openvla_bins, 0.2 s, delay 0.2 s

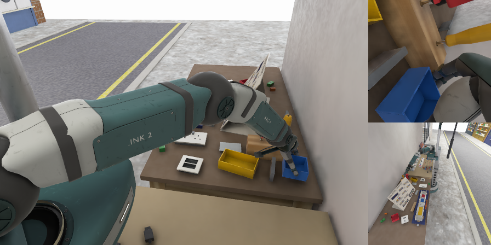R 396 145 881, 49 81 34, 32 -52 79, 82, tips 15 -2 125, 23 99 126, 7 93 126. Base. Camera 688, -3 -84 -54

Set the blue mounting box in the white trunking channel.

120 114 112 128 128 128 180 128 128 128 128 128 128 128 128 128 128 128 128
